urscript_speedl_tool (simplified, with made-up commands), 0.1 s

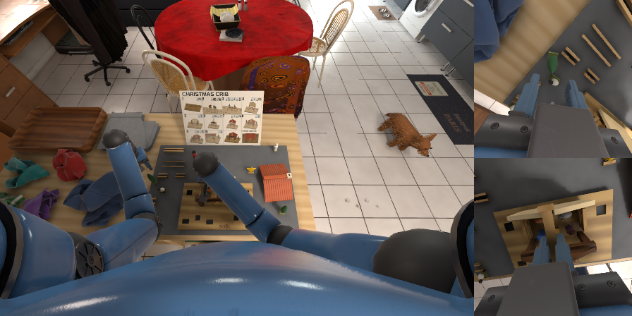R -93 720 305, 0 99 16, 100 0 0, 13. L -413 754 378, 0 100 0, 86 0 52, 43. Base. Head 0 60. Camera 910, 0 87 50, 100 0 0

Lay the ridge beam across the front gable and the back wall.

right: speedl(in_tool([-0.006, -0.001, 0.025, 0.00, 0.00, 0.00]), a=5)
right: rq_move(255)
left: speedl(in_tool([0.000, 0.000, 0.000, 0.00, 0.00, 0.00]), a=5)
left: rq_move(137)
set_base([0.000, 0.000, 0.00])
set_head([0.00, 0.00])
